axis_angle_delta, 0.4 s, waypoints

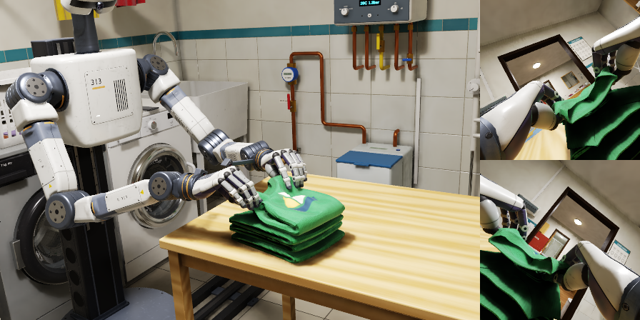R 748 -116 902, 81 17 -56, 55 12 83, 2, tips 15 34 126, 22 51 126, 3 51 126, -13 47 122, -28 49 109. L 761 10 901, 73 -39 -56, -49 26 -83, 0, tips 16 -43 123, 25 -57 126, 4 -55 125, -12 -48 121, -28 -50 109. Base. Camera 1397 -950 1314, -61 74 -28, 78 62 -7

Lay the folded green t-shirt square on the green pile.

right position: -0.5 0.1 -1.0; rotation: 0.12 0.99 0.07 0.1; gripper: 0.0; thumb: 0.5 4.2 -2.1; index: -0.4 -2.2 -1.1; middle: 0.2 -1.0 -0.5; ring: 0.0 -0.1 0.0; little: 0.0 0.0 0.0
left position: -0.6 0.1 -1.0; rotation: 0.91 0.40 -0.12 0.1; thumb: 0.4 -3.0 -1.7; index: -0.6 2.1 -0.9; middle: 0.1 1.1 -0.5; ring: 0.0 -0.1 0.0; little: 0.0 0.0 0.0
base: 0.0 0.0 0.0
